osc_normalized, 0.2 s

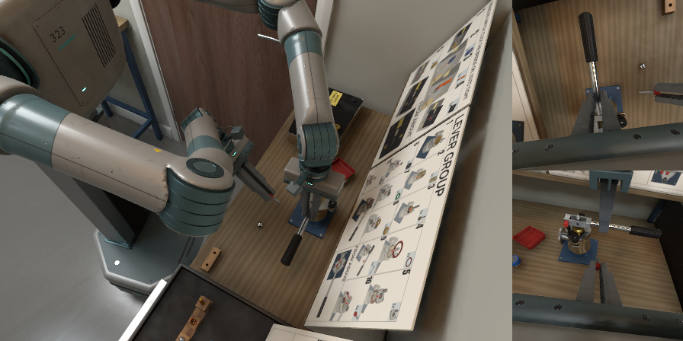R 562 -54 119, 74 -15 -66, -21 -98 0, 9. L 681 -83 127, 9 -9 -99, -97 20 -10, 13. Base. Camera 661 -497 903, -16 54 -83, 96 29 0

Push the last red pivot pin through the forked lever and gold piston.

[0.082, 0.147, 0.026, -0.053, -0.223, -0.002, 0.99, 0.000, 0.000, 0.000, 0.000, 0.000, 0.000, 1.00, 0.000, 0.000, 0.000]
